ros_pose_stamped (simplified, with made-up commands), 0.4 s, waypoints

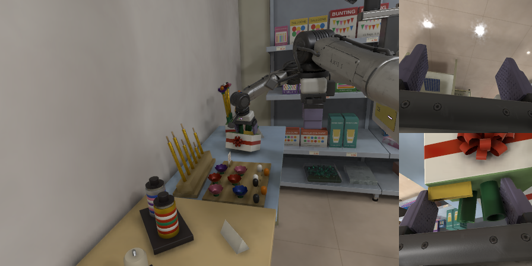R 607 -228 129, -9 -31 -95, 96 -28 0, 86. L 342 328 341, 0 0 -100, 0 -100 0, 94. Base. Camera 386 1002 525, 35 -89 -30, -94 -33 -9
right_pose: {position: {x: 0.6074, y: -0.2279, z: 0.1293}, orientation: {x: 0.788, y: 0.593, z: -0.133, w: 0.098}}
right_gripper: {position: 0.0859}
left_pose: {position: {x: 0.3419, y: 0.3281, z: 0.3414}, orientation: {x: -1.000, y: 0.000, z: 0.000, w: 0.001}}
left_gripper: {position: 0.0940}
base: {forward: 0.0000, left: 0.0000, turn_left: 0.000}

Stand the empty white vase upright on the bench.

right_pose: {position: {x: 0.6173, y: -0.1963, z: 0.1078}, orientation: {x: 0.764, y: 0.575, z: -0.235, w: 0.177}}
right_gripper: {position: 0.0808}
left_pose: {position: {x: 0.3420, y: 0.3273, z: 0.3413}, orientation: {x: -1.000, y: 0.000, z: 0.000, w: 0.000}}
base: {forward: -0.0001, left: 0.0000, turn_left: 0.000}
